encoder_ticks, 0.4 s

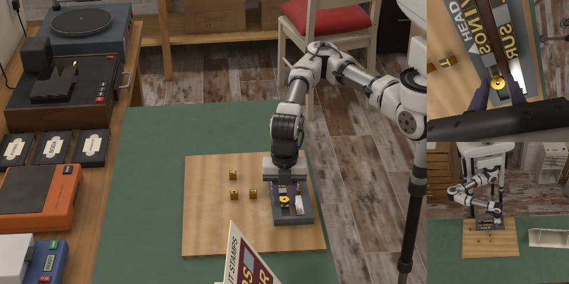R joints 74 94 -89 133 -86 88 169, 591 -46 49, 0 0 -100, -94 34 0, 34. Torso joints 626. Base. Camera 1080 1266 1150, -19 -81 -55, -96 26 -5
2887,3118,1035,3556,1065,3051,3966,34,626,0,0,2048

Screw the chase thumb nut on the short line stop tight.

2887,3117,1035,3556,1064,3051,3950,39,626,0,0,2048
